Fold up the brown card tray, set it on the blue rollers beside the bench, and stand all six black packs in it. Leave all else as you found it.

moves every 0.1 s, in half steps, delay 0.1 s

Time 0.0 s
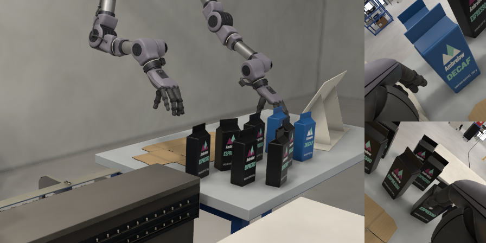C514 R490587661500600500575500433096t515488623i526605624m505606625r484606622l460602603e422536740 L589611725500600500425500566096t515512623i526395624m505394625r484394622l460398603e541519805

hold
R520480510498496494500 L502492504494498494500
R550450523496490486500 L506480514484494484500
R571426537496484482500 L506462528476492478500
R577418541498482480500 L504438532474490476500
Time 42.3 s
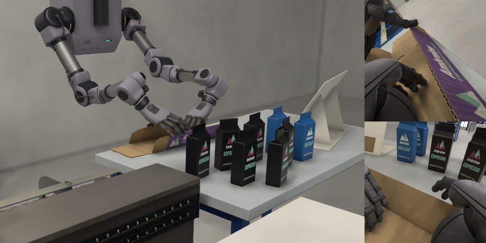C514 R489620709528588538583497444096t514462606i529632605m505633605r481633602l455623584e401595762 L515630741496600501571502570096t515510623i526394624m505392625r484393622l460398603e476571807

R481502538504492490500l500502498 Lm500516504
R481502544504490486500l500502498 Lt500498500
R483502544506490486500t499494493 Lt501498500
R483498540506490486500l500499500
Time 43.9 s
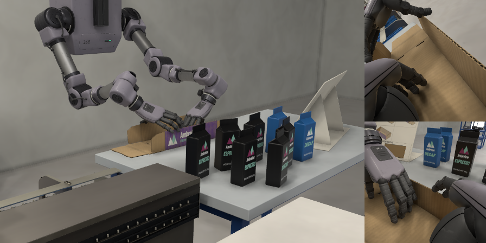C514 R483618719527583548592492461096t518462606i529632605m505636603r481635600l455626580e394599763 L514629741496600503571500570096t516509623i526394624m505398627r484393622l460398603e476571806

Rt493495494m500495504r500496504 L498414506502500500500m500496498
Rt493495494m500494504l500498503 L506406514496498504500t500501500m500487497
Rt492496494r500496503l501497504 L512416530490496508500m500487497
Rl501497504 L519434546482492512500
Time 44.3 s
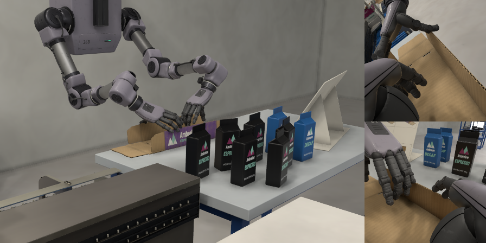C514 R482618719528583548592492461096t517462606i529632605m505635604r481633602l455626580e394599763 L515614742496600504571500571096t515512623i526394624m505402627r484393622l460398603e475572806

Rt492496494m500495504 L521454556476492516500
Rl501497504 L521466560472492516500
Rr500497501 L517476550478492514500
L508490528488496508500
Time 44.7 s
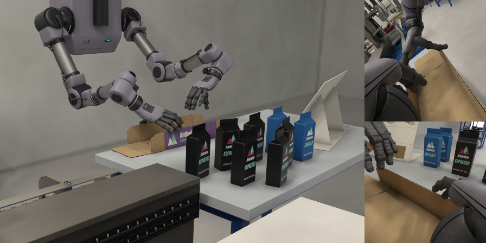C514 R482618719528583548592492461096t516462606i529632605m505633605r481632603l455624582e394599763 L519603751488598487566517573096t515512623i526394624m505394625r484393622l460398603e480579819

Rt493496494
Rt493496494
R492524506r500499501
hold
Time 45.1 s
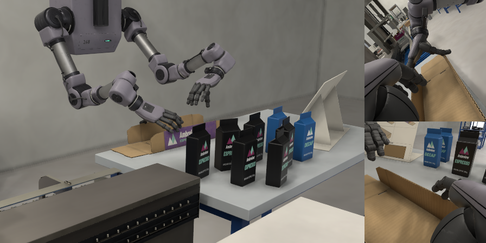C514 R482618719528583548592492461096t515462606i529632605m505633605r481631603l455624583e394599763 L520601754485597482564524573096t515512623i526394624m505394625r484393622l460398603e482581824

Rr500499500l500499502
Rm500497503r500499500 L498502504
Rr500501500l500500501
Rl500499501
hold
Rl500500501
Rm500498502r500500499l500499501
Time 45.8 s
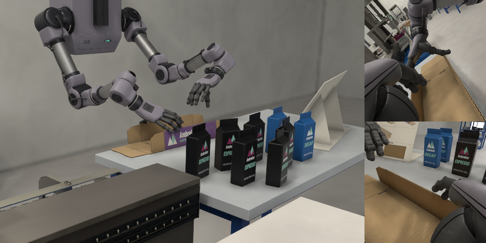C514 R482618719528583548592492461096t515462606i529632605m505632606r481633602l455625582e394599763 L520601755485597482564524573096t515512623i526394624m505394625r484393622l460398603e482581824

Rt493496495 Lm500505500r500501500
Rl500499501 L498502502m500528496r502518501l501505503
Li500501501m500553477r504548490l506530506
Rr500500501 Lm500552460r505562461l512558488
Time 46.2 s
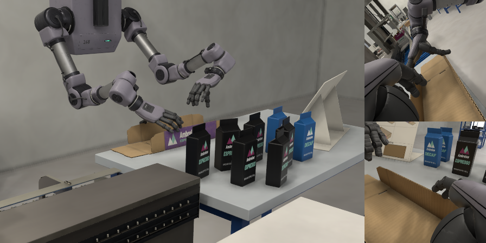C514 R482618719527583548592492461096t515462606i529632605m505634604r481633601l455625581e394599763 L520601755485597482564524573094t515513623i526394624m505414623r485406623l461402605e482581824

Rm500496504l500500501 Lm500530456r503543449l511556458
Lm500510472l505530453
Rm500495504r500499501l500499502 Lm500501490r500502481
Rl501498504 Lm500501497r500500492l500499491
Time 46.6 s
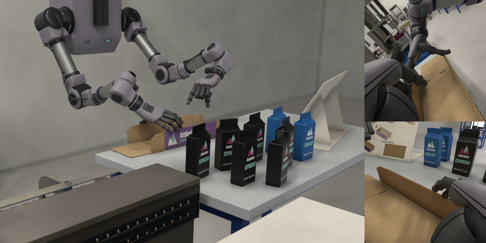C514 R482618719527583548592492461096t515462606i529632605m505635604r481634601l455626580e394599763 L520601755485597482564524573072t515512623i526395625m505456576r489460572l473464565e482581824

L496502504500500502500t500499500i500504501l500499497
R494524504t492497495m500495504r500498501l501497504 L492502516494498506500t500495501i499508501
R496524502 L488504532486496512500t500492502i499510501
R498524502m500495504r500499500 L487506542482496514500t500490501i499510500
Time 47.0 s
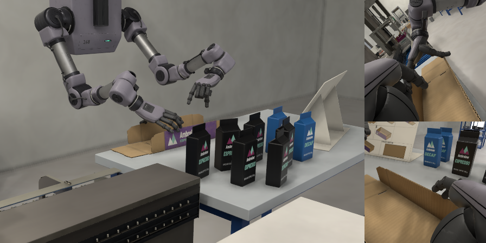C514 R483618719527583548592492461096t515462606i529632605m505634605r481633602l455625582e394599763 L519601757483596479563527573065t515509624i525402626m505457574r489460566l473462560e482582826

R498524500 L485506544480496516500t500489500i499510496
R498524500 L485504542480496516500t500490497i499510492
R498526502 L487504542480496516500t500490491i500505493
Rm500495505 L485506544480496516500t500494493i500504493
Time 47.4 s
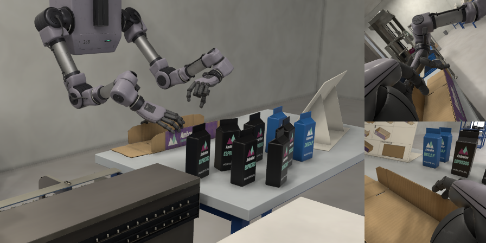C514 R484618718527583548592493461096t515462606i529632605m505634605r481633602l455625582e395598762 L516602765474590465557544570044t515495623i524416620m505457574r489460566l473462560e482589840

R492526506 L485508542480496516500t500496493i500504493
Rm500494505r500501500 L487516542482498516500t500496493
L489526538482498516500t500493499i500505500m500500499r500500499l500500499
L492542524486498512500t500500499i500500499m500499500r500500501
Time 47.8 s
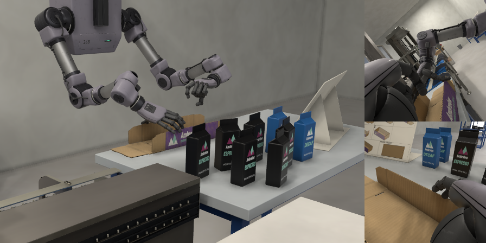C514 R484618717527583548592492461096t515462606i529632605m505635605r481633601l455625582e395598761 L513603773465581453550558564034t515488613i524421612m505457574r489460566l473462560e482592856

Rm500493505l501498503 L498554512492498506500t500500498i500499499r500500501
Rt493497496 L502558500i500498499
Rr500499500l501497504 L508558494500500502500l500500501
Rl501496505 L524536480
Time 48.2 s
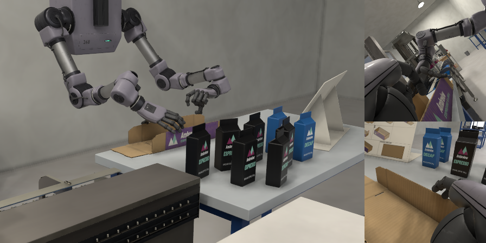C514 R484618717527583548592492461096t515462606i529632605m505634605r481634602l455625582e395598761 L513613774462577448546564561034t516487611i524421612m505456574r489460567l473462559e480594860

Rm500493505 L541512465
Rl501497504 L541498451
Rm500493504 L523496444
L501498438m500501500
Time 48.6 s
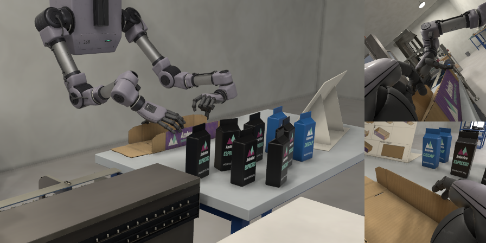C514 R484618717527583548592492461096t515462606i529632605m505633606r481633602l455624584e395598761 L521617766461576448546564561034t516487611i524420612m505456574r489460567l473462560e485589849

Rl501497504 L481500436
Rt494497496 L463502445
L447502455t499499500
L436504475
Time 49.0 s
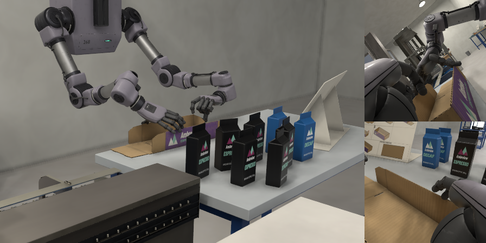C514 R484618717527583548592492461096t515462606i529632605m505632606r481633602l455623584e395598761 L517616753462577449546564561034t516487611i524420612m505457574r489460567l473462560e485586837

Rl501497503 L432504493
Rm500495503 L452504505
Rl501497503 L480502504
Rm500495504l501497504 L526500504t501500500
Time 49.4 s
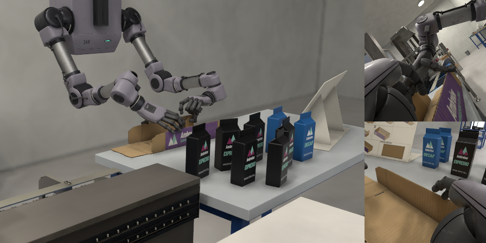C514 R484618717527583548592492461096t515462606i529632605m505633605r481633602l456623584e395598761 L506617751462577449546564562033t514487611i524420612m505457574r489460567l473462560e475593838

L562498503500498500500t502500500
Rm500496504l501496505 L580482515500490500500
L584468525500478500500
L584468513500470500500
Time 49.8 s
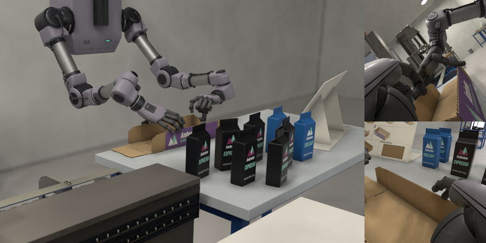C514 R484618717527583548592492462096t515462606i529632605m505632606r481633602l456622585e395598761 L520614752464577447543564564033t516487611i524420612m505457574r489460567l473462560e483587837

Rt494498496 L584474487500466500500
L586482467500464500500t499500500
Rm500497503 L581488459500466500500
Rl501497504 L577496447500464498500
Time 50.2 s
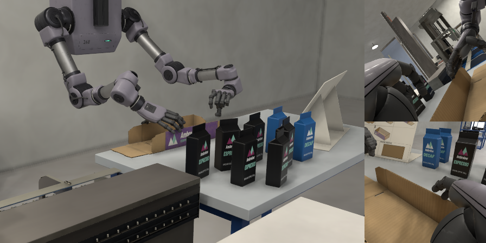C514 R484618717527584548592492462096t515462606i529632605m505632606r481633602l456622585e395598761 L539609749478577440526564572033t516487611i524420612m505457574r489460567l473462560e490581838

L569506439500466498500
Rl501497503 L545532449500472498500
Rl501498503 L518556468500482498500
Rm500498502 L494556492
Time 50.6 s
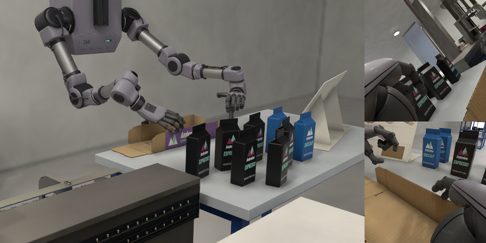C514 R485618717527584548592492462096t515462606i529632605m505633606r481633602l456622585e395598761 L552612738491576436511565575033t515487611i524420612m505457574r489460567l473462560e495570828

R490526510 L480528516
Rl501497503 L475510534502502500500
Rt494498497 L461504541502506500500
Rl501498502 L448500533500512500500t501500500
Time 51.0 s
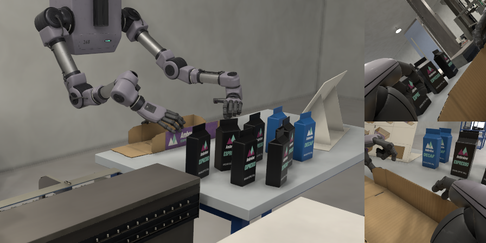C514 R484618717527584548592492462096t515462606i529632605m505633606r481633602l455624583e395598761 L548617741492577436511564576033t515487611i524420612m505457574r489460567l473462560e492575830

Rl500501499 L436500521500514500500
Rt492498497m500502499l499503496 L428500501500518502500
Rm500503498 L428502481498518502500
Rm500502498 L435502463498516502500t503500500
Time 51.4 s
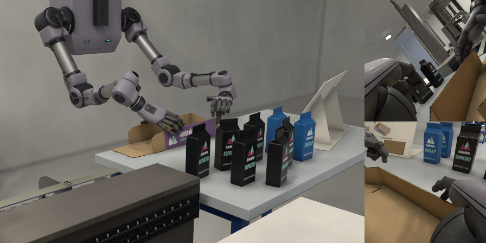C514 R484619718524583550592497462096t516462606i529632605m505632607r481633602l456623585e396597760 L536616744485577438520564575033t513487611i524420612m505457574r489460567l473462560e485585836

Rt492499497l500502497 L447504449500512502500t504500500
L467504436500508502500t505500500
Rl500503496 L483504440
L491504464500500502500
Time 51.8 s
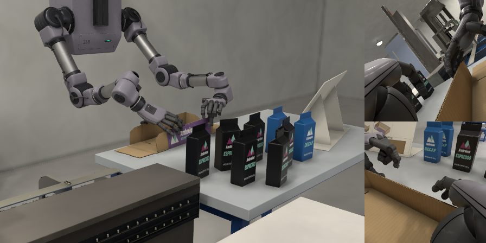C514 R483619718523583551593498462096t516462606i529632605m505633606r481633602l455623584e396597760 L528616735481577439525564573033t515487611i524420612m505457574r489460567l473462560e482584829

Rt492499497 L498502504t499500500
L503502546t498500500
L511494574500506500500
L525480590500520500500
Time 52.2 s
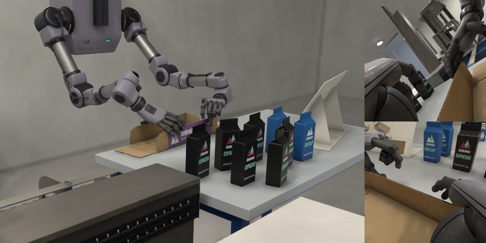C514 R484619718523583551592498462096t516462606i529632605m505633606r481633602l455626581e396597760 L527616736480577439525564573033t516486611i524420612m505457574r489460567l473462560e482583828

Rl500500501 L545470593500526500500
L559474593500520500500
Rl500499501 L563486595500512502500
L565492601500508502500
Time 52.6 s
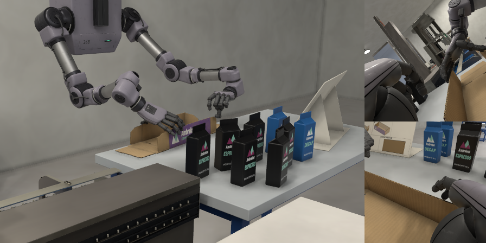C514 R484619718523583551592498462096t515462606i529632605m505633606r481633602l455626581e396597760 L537611755472577443536564568033t516487611i524420612m505457574r489460567l473462560e492579837

L557492585
L533496550
Rt492499498 L506500514
hold
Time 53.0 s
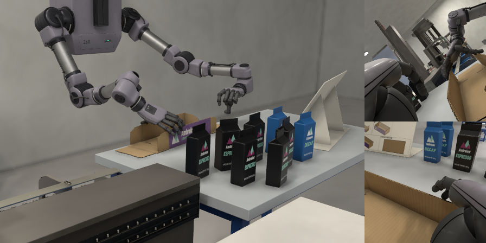C514 R484619718523583551592498462096t515462606i529632605m505633606r481633602l455625581e396597760 L546610769470576443537565567033t516487611i524420612m505457574r489460567l473462560e501570842

hold
L478502514
L454502527
Rt492500498 L439504535500498500500
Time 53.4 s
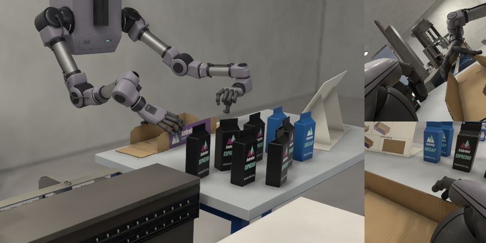C514 R484619718523583551592498462096t515462606i529632605m505633606r481633602l455625581e396597760 L544610770470577443537564567033t516487611i524420612m505457574r489460567l473462560e500572844

L429500539500496500500
L417498545
L409500551498498502500
L407500551498496502500
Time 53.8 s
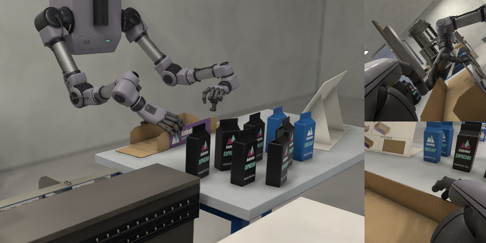C514 R484619718523583551592498462096t515462606i529632605m505633606r481633602l455625581e396597760 L528610779472577443536563568033t516487611i524420612m505457574r489460567l473462560e488588863

R496514506498500494500 L405504535
R498510508498500490500l500499502 L400510513
R498506506496500488500t492500498l501498502 L408518479
R500504506496498486500l501497504 L417524453
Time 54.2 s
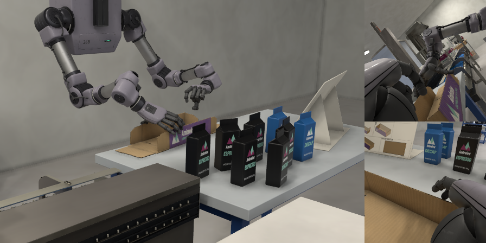C514 R484618718525583550593495462096t514462606i529632605m505633606r481633602l455625581e396597760 L509611784473577442534564569033t516487611i524420612m505457574r489460567l473462560e475595880

R502504506496498486500 L435528431
R502502504496498486500 L455530421
R502504504t494500499l501498502 L487520434500504500500
Rt495500499 L513508458500508500500
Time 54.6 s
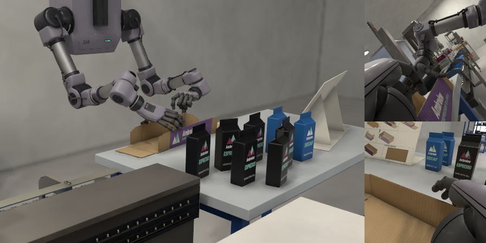C514 R484617718529583548593488464096t513462606i529632605m505633606r481633602l455623584e395598761 L497617769472576442534564568033t516487611i524420612m505457574r489460567l473462560e462603868

L530500478502512500500
Rt496499499l500499502 L530498480502514500500
Rt497499499 L528500478500514500500
Rt498499499l501498503 L528500478500514498500
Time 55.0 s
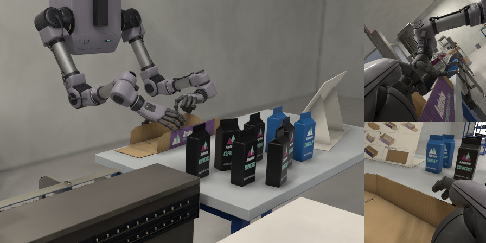C514 R485617718530582548593487464096t512462606i529632605m505633606r481633602l456623585e395598761 L502617764466577445540564565033t516487611i524420612m505457574r489460567l473462560e467601856

L520500488t499500500
Rt498499498 L508500496500504500500
Rt498499499r500500501 L500502502
Rt499499499
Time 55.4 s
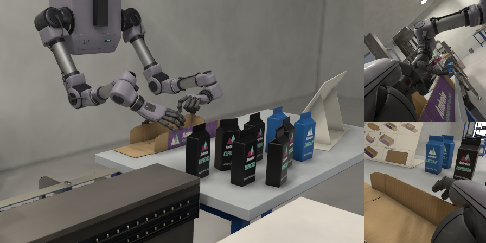C514 R485617718530582548592487464096t514462606i529632605m505633606r481633601l456622586e394599761 L505617761464577447544564563033t516487611i524420612m505457574r489460567l473462560e472598850

hold
L504494512500498500500
R498512504502498502500l500499501 L517478542500496500500t499500501
R500514504504496506500 L535466559500494500500
R500514504504496506500r500499500 L559462553500494500500
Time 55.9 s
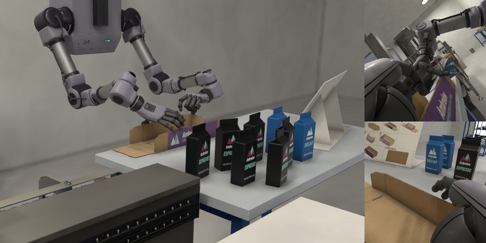C514 R485617718530582548593487465096t516462606i529632605m505633606r481634602l456622586e394598761 L506615764465577446543564564033t515487611i524420612m505457574r489460567l473462560e473598854

R500514502504496506500 L572468523500490500500t500500499
R498518502504496506500 L580478483500484500500
R494522504504496506500 L575490453500478500500
R492524506506496508500 L573494443500474500500
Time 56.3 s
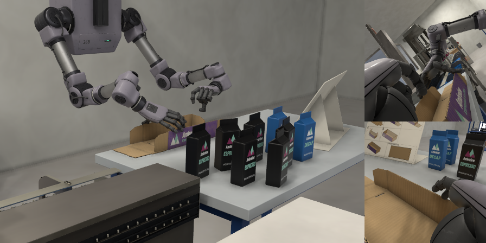C514 R485618718525583550594491467096t516462606i529632605m505634605r481633602l455623584e396597759 L521609770469577444538564567033t515487611i524420612m505457574r489460567l473462560e482592858

R490526508506498508500 L573498441500472500500
L573498443500472498500
R490526510t495500499 L559498451500476498500
R490526510508498506500m500497503l501496505 L532500474
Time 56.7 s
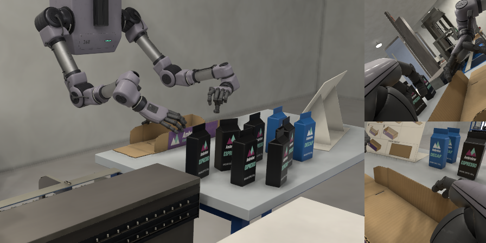C514 R485618718523584549594492468096t517462606i529632605m505635604r481634601l455624583e397597759 L537607757479576439525565572033t515487611i524420612m505457574r489460567l473462560e488586846

Rt494500499r500499501
Rm500496503l501496506
Rm500495503
Rt493500499
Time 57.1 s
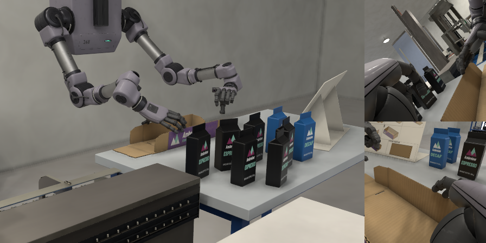C514 R485618718523584549595492468096t517462606i529632605m505636604r481634601l455624582e397597759 L542607753483577438521564574033t515487611i524420612m505457574r489460567l473462560e489584843

R490526510r500498502l501496505 L498502502500498500500
Rm500495504 L514504484500492500500
R492526508t493500499 L535508459500484500500
Rm500494504l501497504 L551510445500476500500
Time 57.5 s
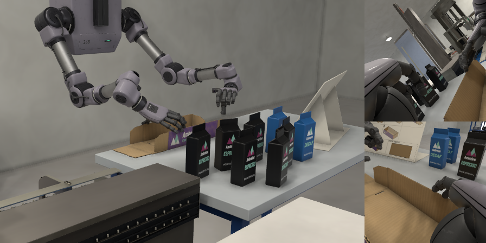C514 R485618718523584549595492468096t516462606i529632605m505635604r481633602l455624583e397597759 L544608751486576437518564574033t515487611i524420612m505457574r489460567l473462560e489584842

R494526506t493500499l501497504 L555512445500474500500
Rm500494504 L535534461502478500500
Rt492500499l501497504 L508556480502486500500
Rt492501499 L480552512500496500500
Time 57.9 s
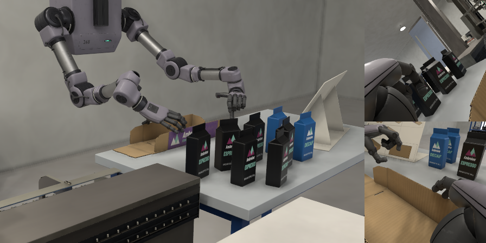C514 R485618717523584549594492468096t517462606i529632605m505634604r481633602l455624583e397596759 L553610741494576436507565576033t515487611i524420612m505457574r489460567l473462560e493575832

Rm500493505r500499500 L463520541500504498500
Rt491501499 L447504547500510498500
L434500531500514500500
L432498509500516502500
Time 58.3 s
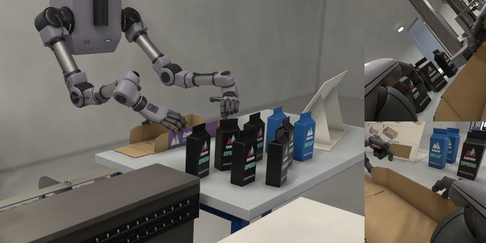C514 R485618717524584549594492468096t516462606i529632605m505635604r481633602l455624583e397596758 L547617746494577436509564576033t515487611i524420612m505457574r489460567l473462560e487584838

Rt491501499m500493505l501497503 L432498491500518502500t501500501
L438500471500518502500
Rm500492505l501497504 L445502455500516500500
Rl501498503 L465502441500510500500
